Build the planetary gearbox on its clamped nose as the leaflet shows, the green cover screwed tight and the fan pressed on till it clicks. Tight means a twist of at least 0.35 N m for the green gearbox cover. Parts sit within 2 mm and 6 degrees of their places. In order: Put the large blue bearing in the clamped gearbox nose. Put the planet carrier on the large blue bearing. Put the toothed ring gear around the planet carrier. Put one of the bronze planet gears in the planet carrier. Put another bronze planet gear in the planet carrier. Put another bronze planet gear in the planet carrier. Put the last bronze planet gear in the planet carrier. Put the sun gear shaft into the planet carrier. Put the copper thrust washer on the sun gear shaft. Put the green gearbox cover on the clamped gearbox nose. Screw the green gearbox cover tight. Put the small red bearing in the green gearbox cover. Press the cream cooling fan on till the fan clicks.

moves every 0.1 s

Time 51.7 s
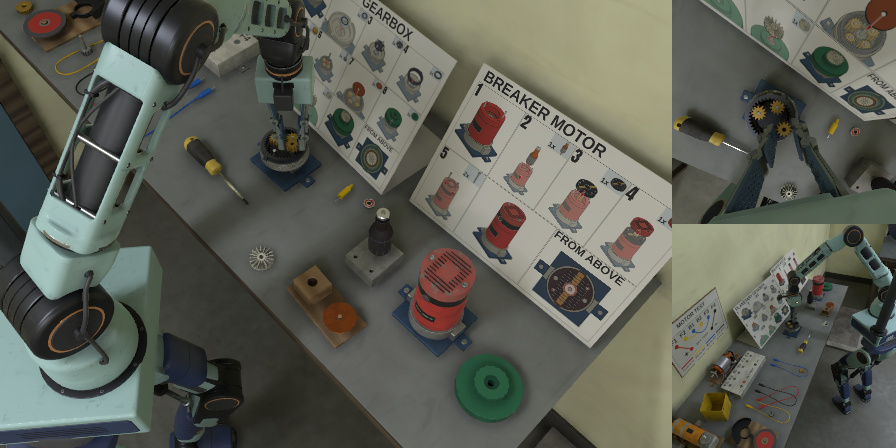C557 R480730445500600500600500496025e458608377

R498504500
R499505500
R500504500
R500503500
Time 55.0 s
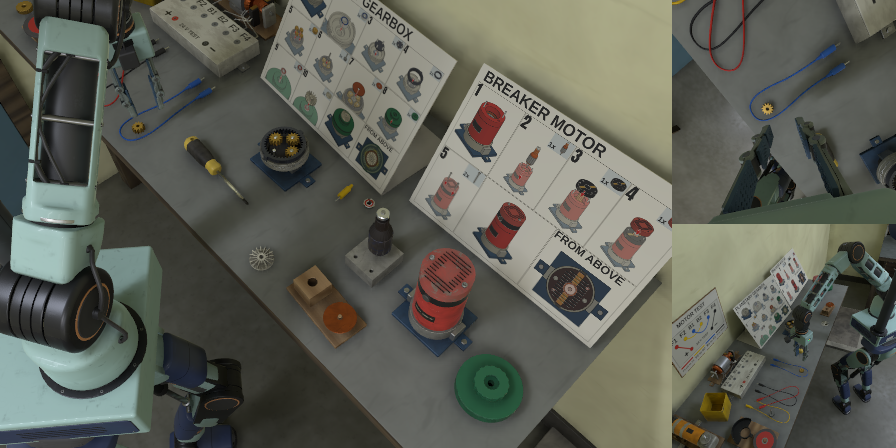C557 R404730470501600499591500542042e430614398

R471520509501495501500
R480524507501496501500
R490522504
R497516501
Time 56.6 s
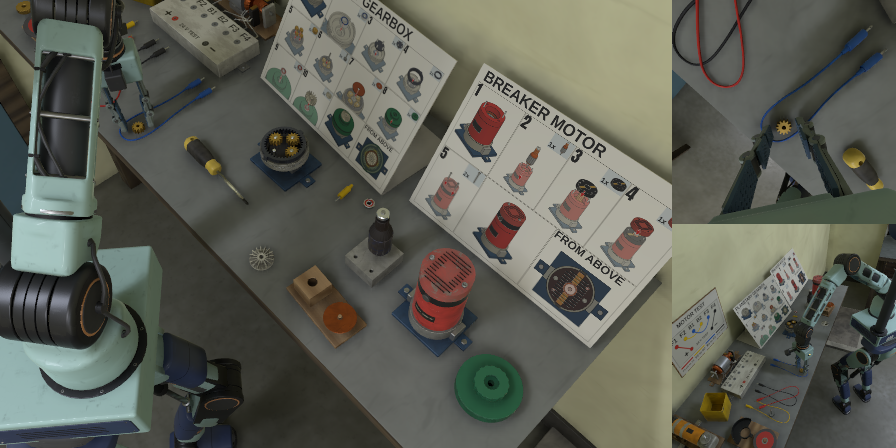C557 R397745472500600500597500525042e424623406

R500505500
R500503500
R500502500
R500501500
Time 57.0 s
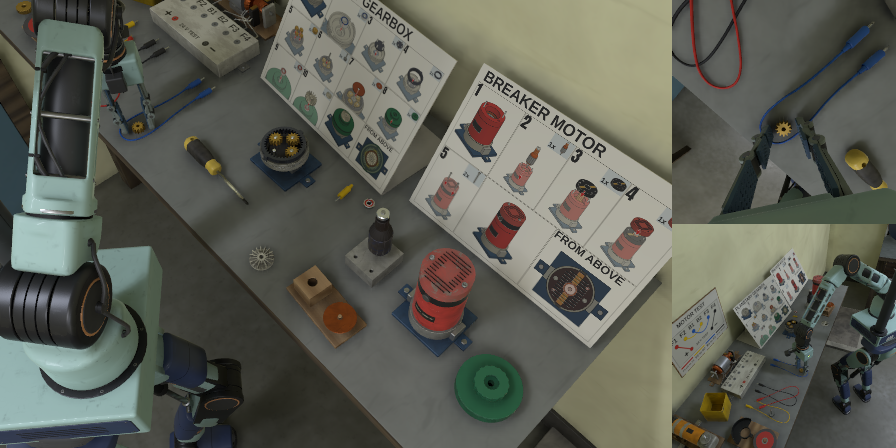C557 R397747472500600500597500525042e423624407

hold
R500500500500500500460
R500500500500500500460
R500500500500500500461
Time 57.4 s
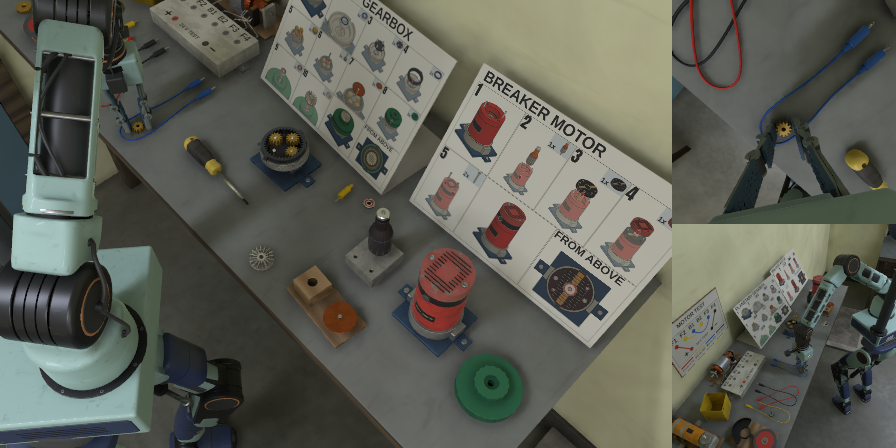C557 R397747472500600500597500525026e423624407

hold
hold
hold
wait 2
R500490500
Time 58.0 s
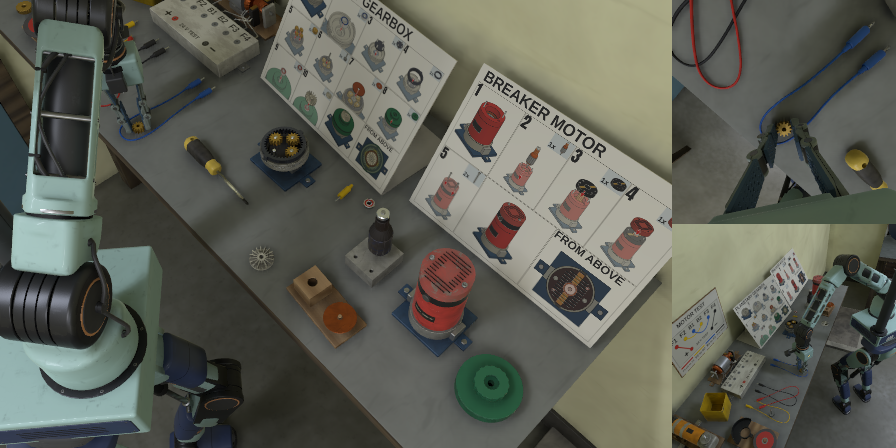C557 R397747472500600500597500525025e423624407

R501480499
R508471497500501500500
R517468494500502500500
R531470489500503500500
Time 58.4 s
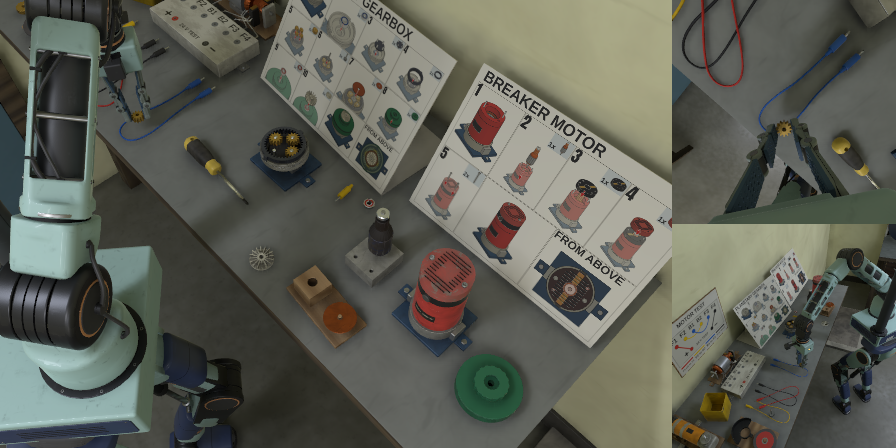C557 R401736471500600500597500523025e425617401

R543475485499505500500
R548482483499505500500
R550487483499505500500
R552490482499506500500
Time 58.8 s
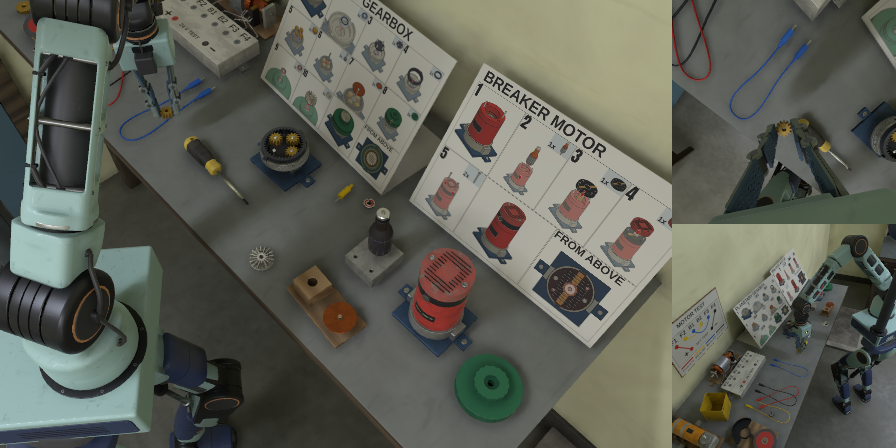C557 R420727464500600500599500516025e434609391

R552491482499506500500
R551493482500506500500
R552493482500506499500
R552495482499505499500
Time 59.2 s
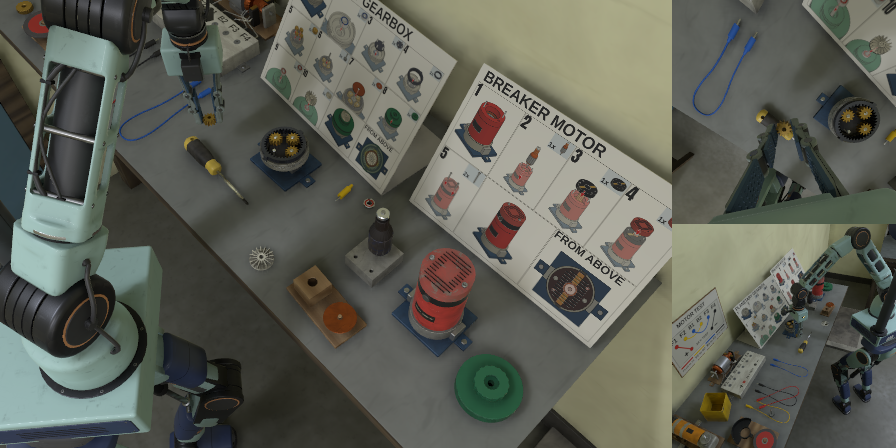C557 R443723456500600501600500507025e442604383

R552496482499505500500
R550499483500506500500
R546501484500505499500
R536506487500504499500
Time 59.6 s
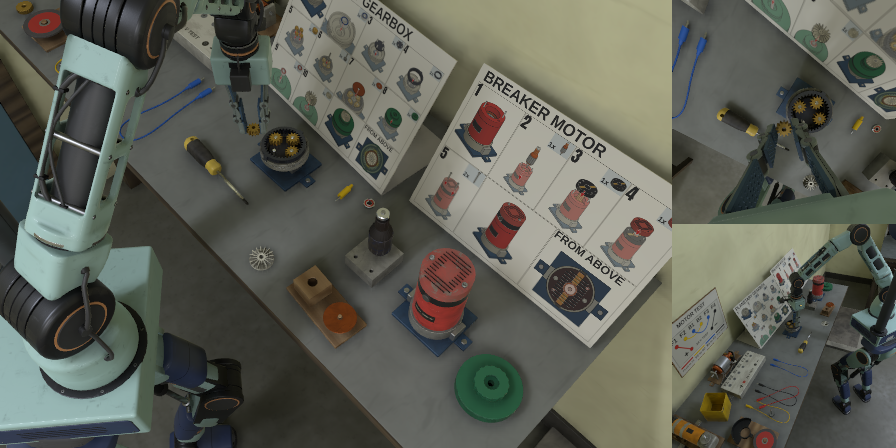C557 R465723448500600500600500499025e450604377

R526511491500503500500
R514514495
R504514499
R500510500
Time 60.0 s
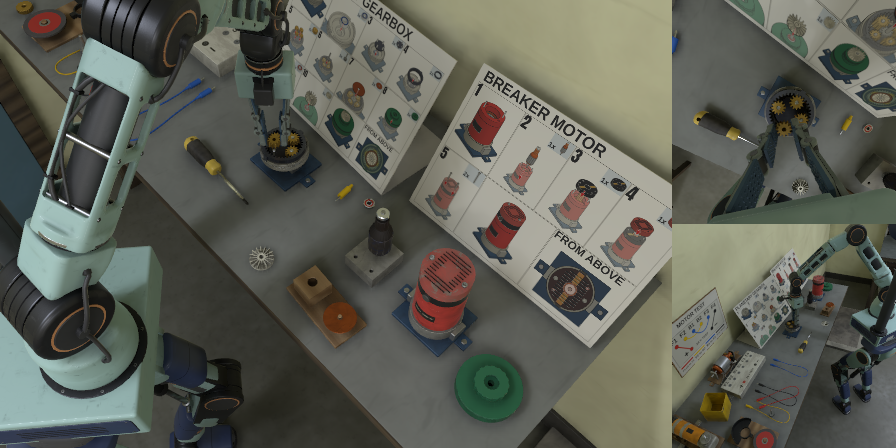C557 R472728446499600500600501496025e454606377

R500505500
hold
hold
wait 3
R499502499500502500500
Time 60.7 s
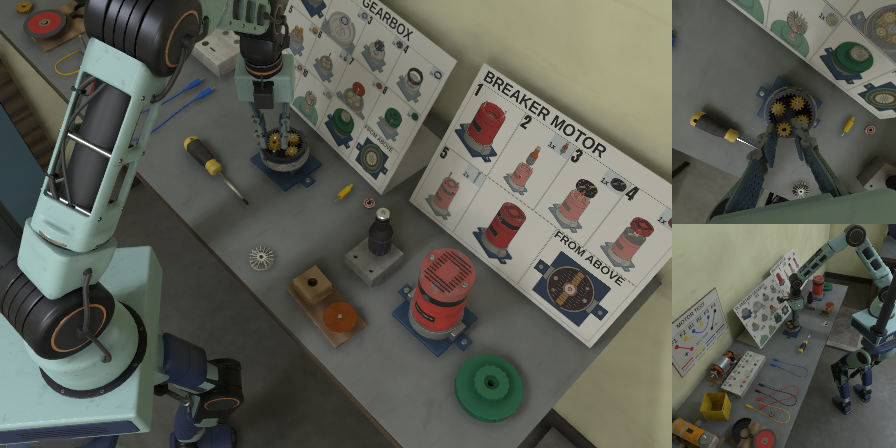C557 R472729446500600500600500497025e454606378

R498504497500503500500
R499504498
R500504500
R500504500
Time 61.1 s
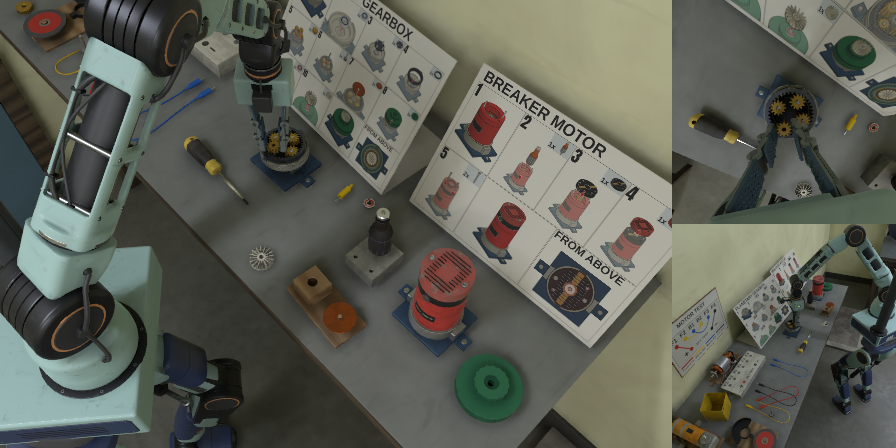C557 R471731445500600500600500494025e454607378

R500503500
R500502500
R500502500
hold
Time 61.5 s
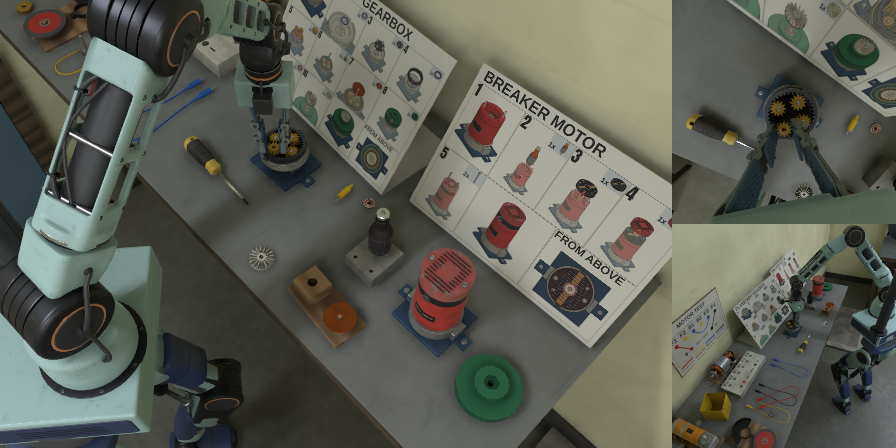C557 R471732445500600500600500494025e454607379

hold
hold
R500500500500500500510
R500500500500500500507
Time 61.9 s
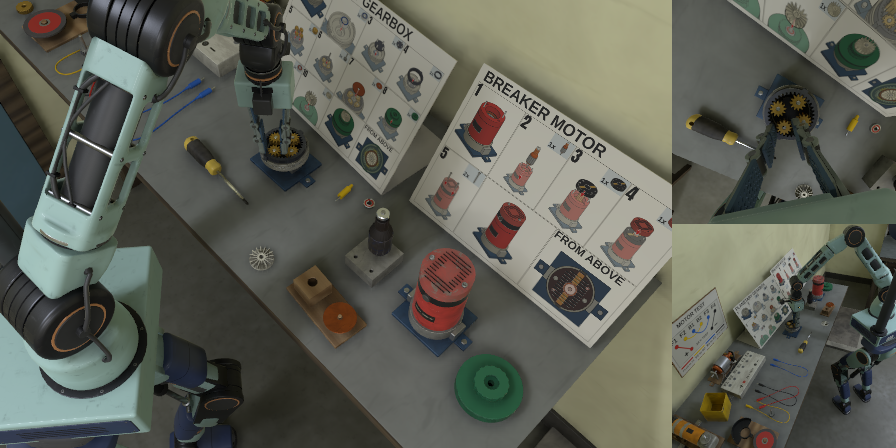C557 R471732445500600500600500494033e454607379

hold
hold
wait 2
R500496500
R500493500
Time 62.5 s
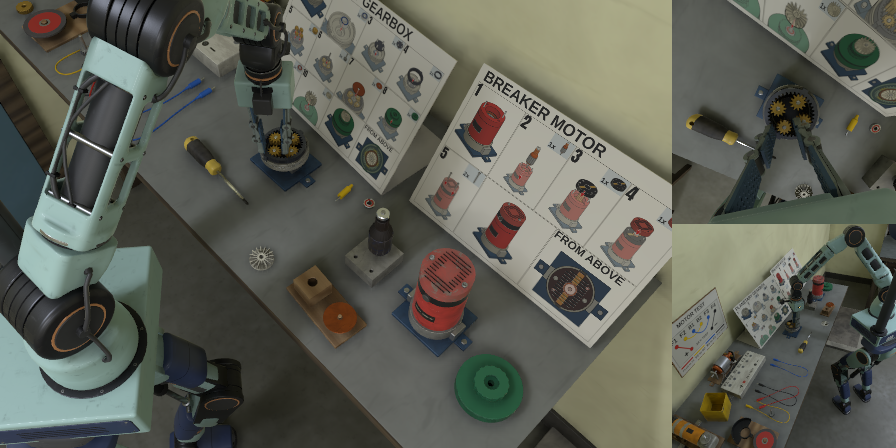C557 R471732445500600500600500494033e454607379

R500492500
R500493500
hold
hold
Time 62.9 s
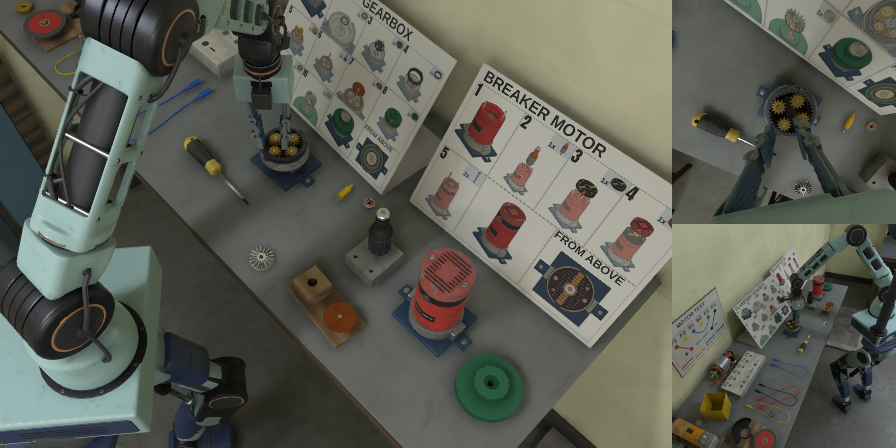C557 R471729445500600500600500494033e453606378

hold
B500501503
B500505512
R500500500 B499510525
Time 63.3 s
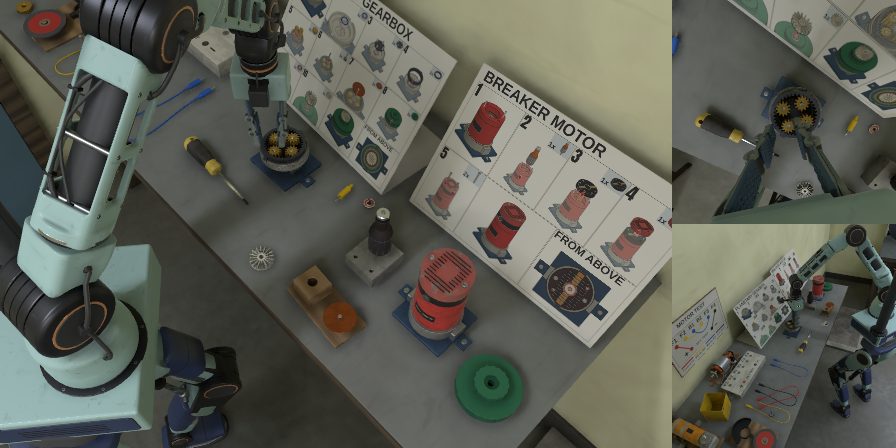C557 R469729448500600500600500496033e453606379

B498514537
B497518548
B497522558
B496526566
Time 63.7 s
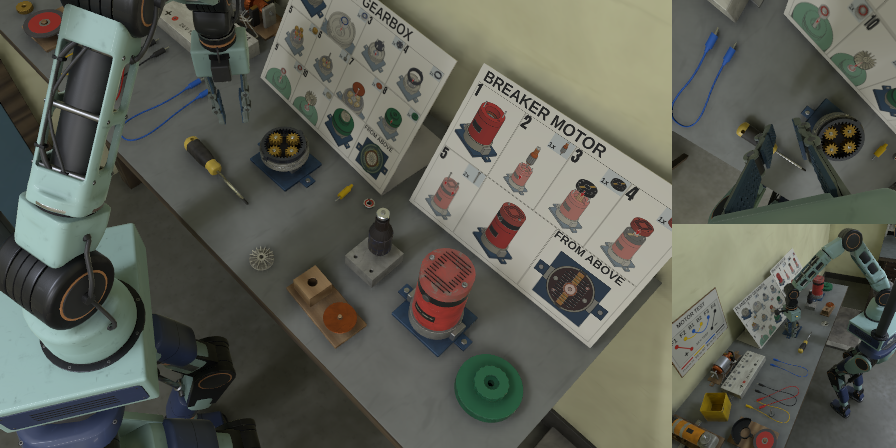C557 R448729464500600500599500512033e444606392

B496527570
B495529576
B495528575
B496528573
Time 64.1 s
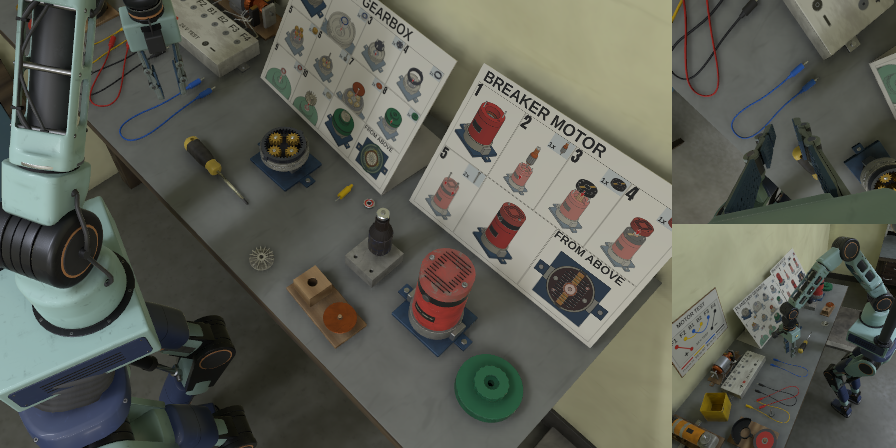C557 R413729481500600500594500534033e426606410

B496527570
B496524564
B497521557
B498518547
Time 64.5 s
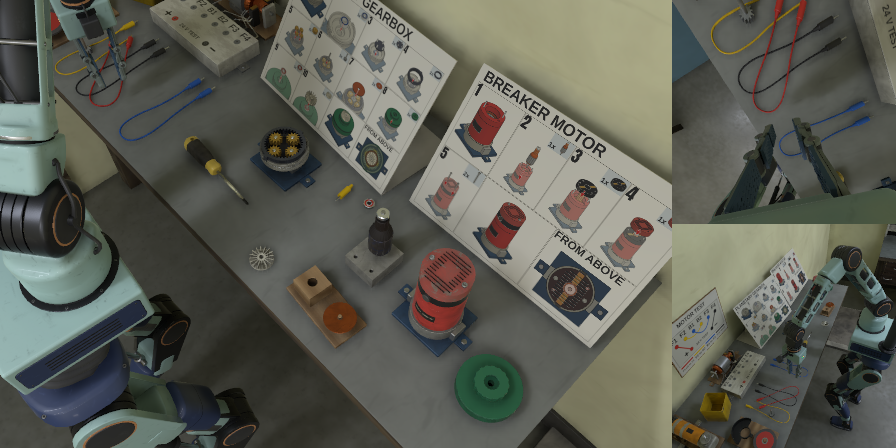C557 R382729490500600500586500551033e407606423

B498513534
B499509522
B500504510
hold
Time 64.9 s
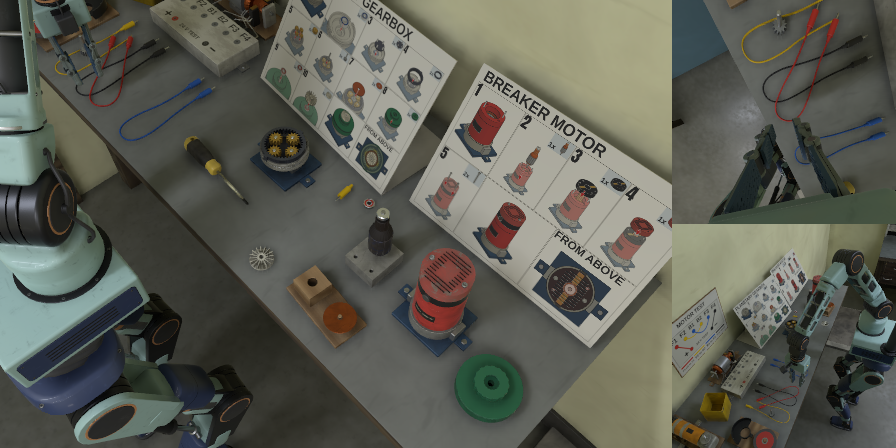C557 R372729491500600500583500556033e399606427

hold
hold
hold
R496501509500500500495
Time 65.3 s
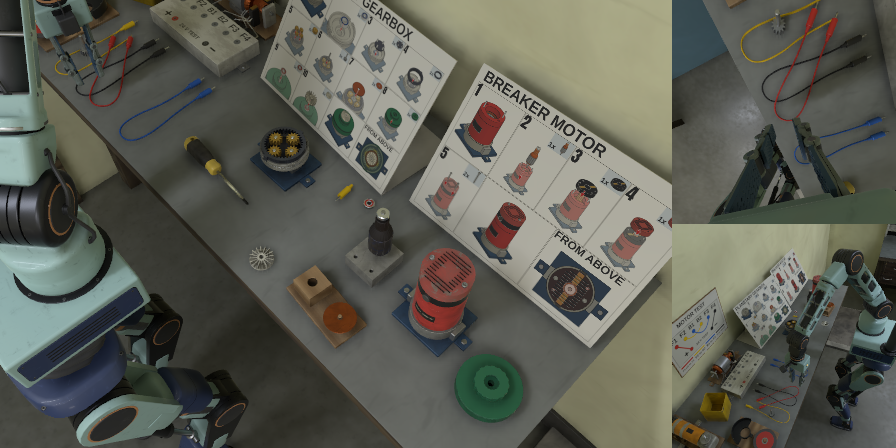C557 R373729491500600500583500556033e399606427

R492501521
R487503535
R482503546
R480504551
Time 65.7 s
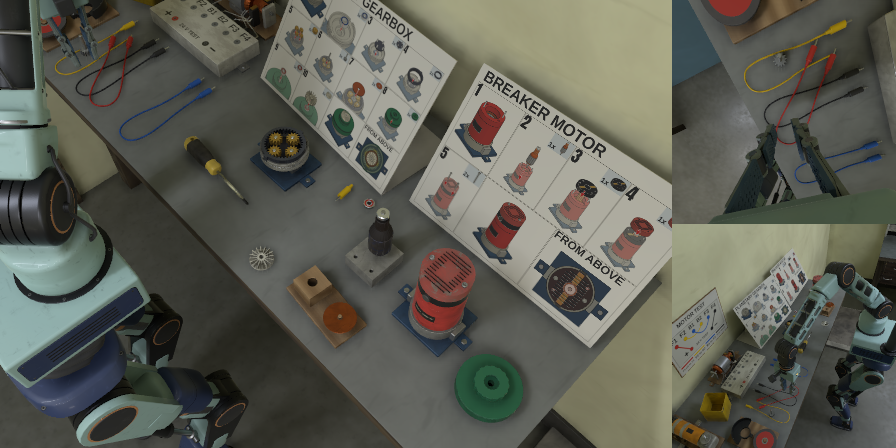C557 R366730508500600499583501556028e396615436

R480504551
R481503547501499500500
R482502542
R487502531
